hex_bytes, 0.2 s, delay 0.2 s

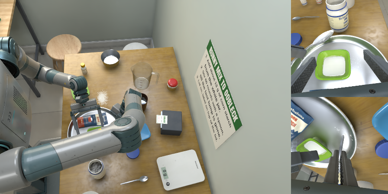R -105 1170 441, -38 83 -40, 80 9 -59, 5. L -221 1164 451, 23 65 -72, -95 1 -30, 117. Base. Camera 1237, 5 87 50, 100 -6 0

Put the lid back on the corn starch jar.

86680B898800800800FFE9718779AB88A85278F155800800800
